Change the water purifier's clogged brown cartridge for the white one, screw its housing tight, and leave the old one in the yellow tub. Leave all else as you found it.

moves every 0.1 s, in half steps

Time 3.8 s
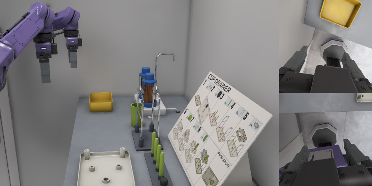C518 R418573508500600500528500404094e396555436 L424580592500600500528500404094e347557599

hold
R500496500 L500496500
R500488500e500488500 L500488500e500488500
R500474500e500474500 L500474500e500472500
R500458500e500458500 L500458500e500458500
R498446499e497450503 L498446499e501450496
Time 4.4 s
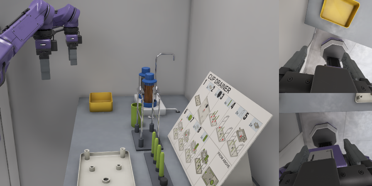C518 R418569508500600500528500404094e395551436 L424576592500600500528500404094e347553599

R500440500e494446505 L500440500e502448494
R500440500e494446505 L500442500e502448494
R500446500e498448501 L500446500e501448498
R500450500e500450500 L500450500e500450500
R500450500e500450500 L500448500e500450500
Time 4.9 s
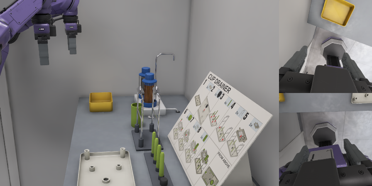C518 R418556508500600500528500404094e395540437 L424563592500600500528500404094e348542598

R500452500e501450498 L500452500e499450502
R500448500e500448500 L500448500e500448500
R500448500e501448498 L500450500e499448502
R500446500e500448500 L500446500e500448500
R500450500e501450498 L501450498e499450502
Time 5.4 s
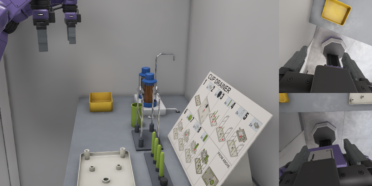C518 R418544508500600500528500404094e395528437 L424551592500600500528500404094e348530598

R500450500e501450498 L500448500e500450500
R500452500e501450498 L500452500e499450502
R501452498e501450498 L500452500e498450501
R500458500e506454495 L498458499e496452505
R498468499e508462494 L498468499e496460507
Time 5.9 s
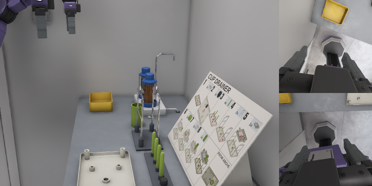C518 R418533508500600500528500404094e395517437 L424541592500600500528500404094e348519599

Re507478496 L500482500e498476508
R500494500
hold
hold
hold
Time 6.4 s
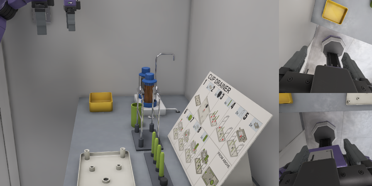C518 R418532508500600500528500404094e396514436 L424538592500600500528500404094e347516600

hold
B501500498
B505500489
B512500476
B520499461
L507502496 B526499449
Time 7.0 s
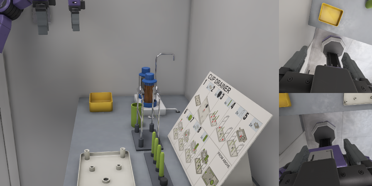C518 R421531504500600500522500402094e396514433 L433538587501600500522500402094e357516599

R506502495 B531498438
B534498431
B537497425
L501498496 B539497423
B540497421
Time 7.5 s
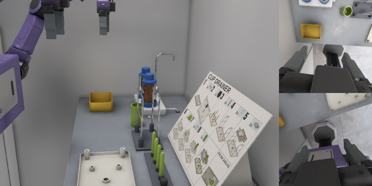C518 R437531483500600500497500400094e394514421 L469538561500600500497500400094e399516592

B539497424
B537497427
B533498434
B528498444
R498498501 L497498503 B523499455
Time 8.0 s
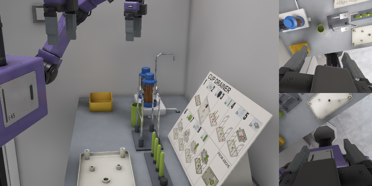C518 R447532459500600500472500404094e390514410 L498539526500600500472500404094e437516574

B517499467
R499498504 B510499481
L496500505
hold
hold
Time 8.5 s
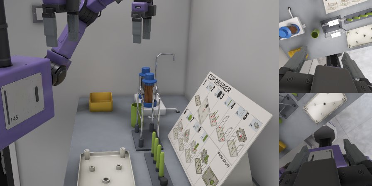C518 R449531453500600500466500406094e389514408 L504538517500600500466500406094e446516568

hold
hold
hold
hold
hold
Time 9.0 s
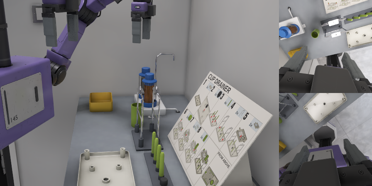C518 R449531453500600500466500406094e388514408 L503538517500600500466500406094e446516568

B500500500
L500502500500502500500
L500504500500506500500
L502508501501510502500e499498498
L504512501501516504500e498498493
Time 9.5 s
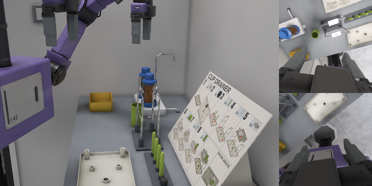C518 R448531453500600500466500406094e388514408 L504539517499600500462500407094e446516569

L504518501503522505500e498496491
L504522501503528505500e498498493
L505526506502532507500e498498493
L506530508500536508500e498498491
L508534509499540510500e496496491
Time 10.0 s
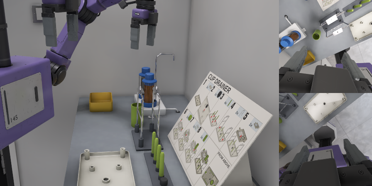C518 R448531453500600500466500406094e388514408 L505545518494600502442498419094e445516567

L509536511499546510500e497496489
L509538511499548510500e498494487
L510540515497552510500e495496488
L511542520495556509500e496494486
L510544524495558511500e496496486
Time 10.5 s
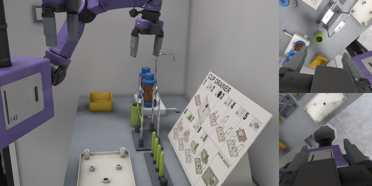C518 R448531453500600500466500406094e388514408 L507554521487599504415491448094e445515564

L511542526493560510500e496494486
L512542529491562510500e494494484
L513542533489562509500e492494483
L514542539487564509500e492494483
L512540543486564506500e492494485
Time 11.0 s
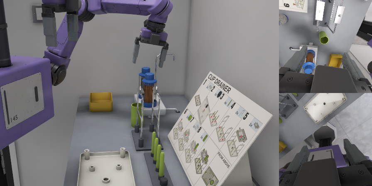C518 R448531453500600500466500406094e388514408 L510564529481598503402482493094e443513561

L513538548484564504500e492494485
L513534550485564502500e490494485
L512530551485564502500e490494485
L511528555485564500500e490494485
L510524557484562497500e490494485
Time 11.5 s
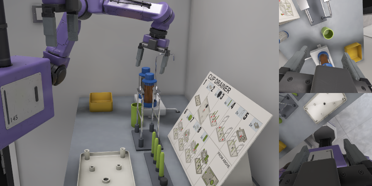C518 R448531453500600500466500406094e388514408 L513571540481598501411482543094e442512558

L510522559485562496500e488494484
L509516561487560494500e488494484
L507514562488558492500e489494486
L507510562490556491500e487494486
L505506562491554489500e487494486
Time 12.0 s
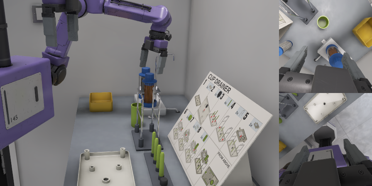C518 R449531453500600500466500406094e388514408 L515575554486599498438492578094e439511555

L504504559493552490500e489496486
L502500557495548488500e489496488
L503500555497544489500e491496489
L499498552499540489500e491496489
L499496548498538491500e493496490
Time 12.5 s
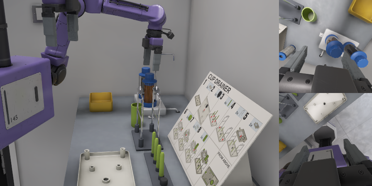C518 R448531453500600500466500406094e388514408 L515575566493600498469500595094e437510552

L498494543500534492500e493498490
L500494537500530492500e494498492
L499496533502524492500e494498492
L498496527502520494500e495498494
L498496522502516494500e495498494
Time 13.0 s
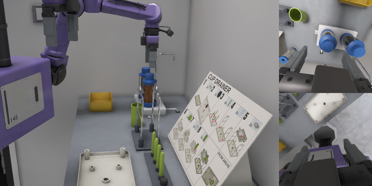C518 R448531453500600500466500406094e388514408 L515574574499600500489500599094e436509551

L498496514501512496500e497498497
L500498508e499500498
hold
L499500502
hold
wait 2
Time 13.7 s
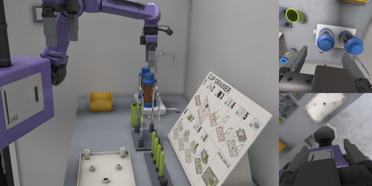C518 R448531453500600500466500406094e388514408 L515574576500600500493500600094e435509550

L500520500500500500482
L500542500
L500568500
L500576500e516506494
L500570500
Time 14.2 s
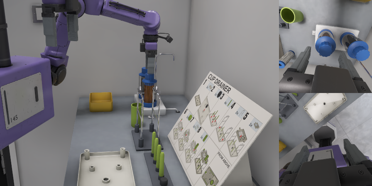C518 R448531453500600500466500406094e388514408 L515583576500600500493500600076e437510550

L500550500
L500526500
L500510500500500500460
L500502500500500500460
L500500500500500500460
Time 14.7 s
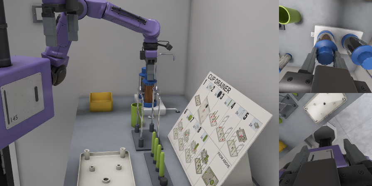C518 R448531453500600500466500406094e388514408 L515590576500600500493500600041e439511550

L501500498500500500490
L501500498500492500490
L500500500500452500490
L500500500500406500500
L500500500500372500500
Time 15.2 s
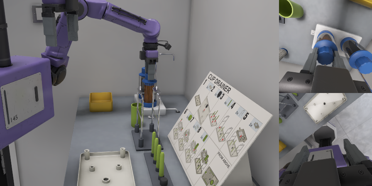C518 R448531453500600500466500406094e388514408 L515590576500600500470500595041e440511547

L500500500500360500500e519516443
L500500500500358500500
L500500500500360500500
L500500500502360501500e518520453
L500500500502360501500
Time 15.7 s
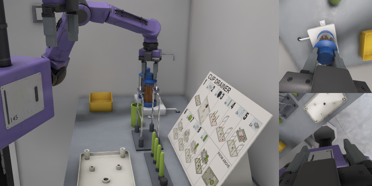C518 R448531453500600500466500406094e388514408 L515590576500600499402500518041e443515537

L500500500502360501500e517524457
L498500499502360501500
L498500499502360501500e516524465
L498500499502360501500
L498500499502360501500e517522472
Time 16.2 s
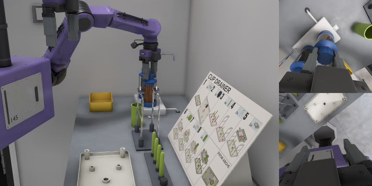C518 R449531453500600500466500406094e388514408 L515590576500600500438500421041e447520529

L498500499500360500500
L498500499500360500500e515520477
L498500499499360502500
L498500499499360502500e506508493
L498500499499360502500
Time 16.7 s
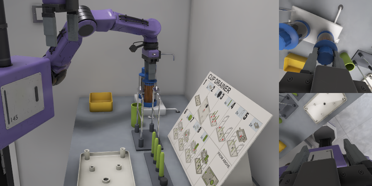C518 R449531453500600500466500406094e388514408 L515590576500600500540500409041e449523524

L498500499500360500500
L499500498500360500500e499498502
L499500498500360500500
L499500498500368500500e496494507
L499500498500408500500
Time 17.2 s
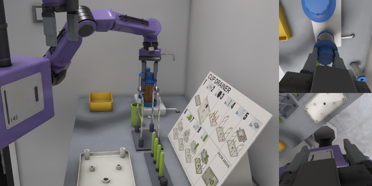C518 R448531453500600500466500406094e388514408 L515590576500600500600500492041e449523524

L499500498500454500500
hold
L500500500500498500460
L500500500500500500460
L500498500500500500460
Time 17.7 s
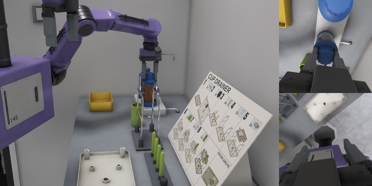C518 R449531453500600500466500406094e388514408 L515590576500600500599500512041e449523525

L498498499500500500490
L500498500500500500490
L500498500500500500490
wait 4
L498498501
hold
hold
hold
L499496502500548500535
L499496502500596500500
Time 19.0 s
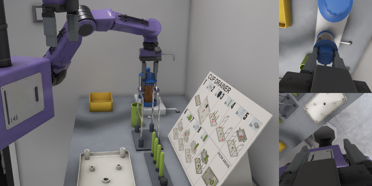C518 R449531453500600500466500406094e388514408 L515590576500600500600500506043e449522525

L499496502500632500500
L500500500499640502500e489480524
L501502498499642502500
L501502498500640500500
L498500499500640500500e485482531
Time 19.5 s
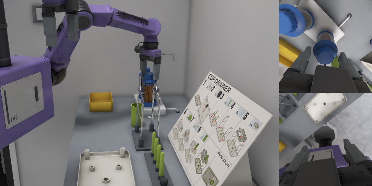C518 R449531453500600500466500406094e389514407 L515590576500600500555500416076e446517531

L498498501500640500500
L500498500500640500500
L500500500500640500500e484482539
L500500500500640500500
L500500500500640500500
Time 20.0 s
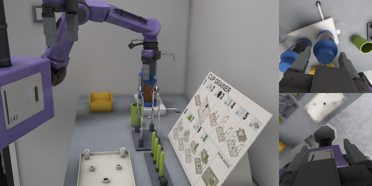C518 R449531453500600500466500406094e388514408 L515589576500600500452500412076e442513540

L500500500500640500500
L500500500500640500500e482486553
L500500500500640500500e485490544
L501500498500640500500e492494527
L500498500500640500500e495498517
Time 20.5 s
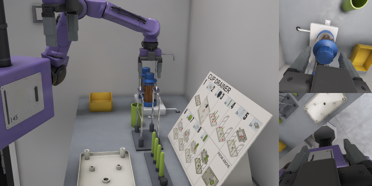C518 R448531453500600500466500406094e388514408 L515589576500600500400500502076e438510551

L500500500500640500500e498498508
L500500500500640500500e497500503
L500500500500638500500
L498500499500640500500e487496544
L500498500500632500500
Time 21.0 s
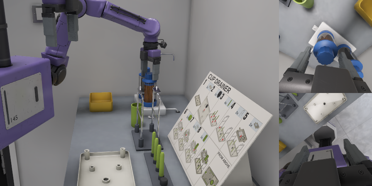C518 R449531453500600500466500406094e388514408 L515589576500600500454500589076e437510555

L500500500500592500500e486500556
L500500500500546500460
L500500500500512500460
L500500500500500500460
L500500500500498500460
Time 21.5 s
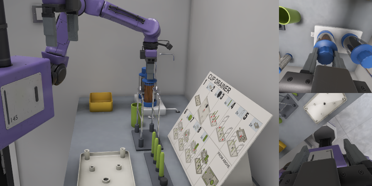C518 R448531453500600500466500406094e388514408 L515589576500600500494500600041e435510563

L500500500500490500500
L500500500500452500500
L500498500500406500500e511498447
L500498500500372500500
L500498500500362500500
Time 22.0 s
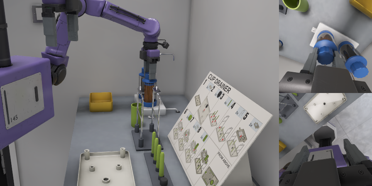C518 R449531453500600500466500406094e388514408 L515589576500600500450500586041e437510556

L500498500501360498500e518510430
L500498500501360498500
L500498500501360498500
L500498500502360499500e519516443
L500498500502360501500
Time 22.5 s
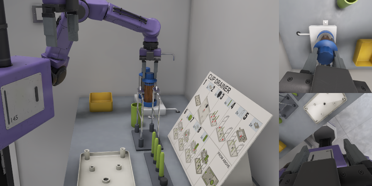C518 R449531453500600500466500406094e388514408 L515589576500600499400500496041e441513542

L498498499502360501500e520520447
L498498499502362501500
L498498499502362501500e517522455
L498498499502360501500
L498498499502360501500
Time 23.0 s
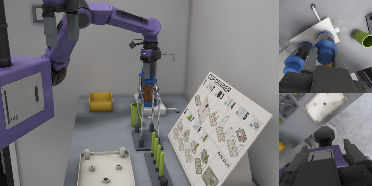C518 R449531453500600500466500406094e388514408 L515589576500600499456500410041e445517532

L498498499501360502500e518522468
L498498499501360502500
L498498499501360502500
L498498499499360502500e515520477
L498498499499360502500
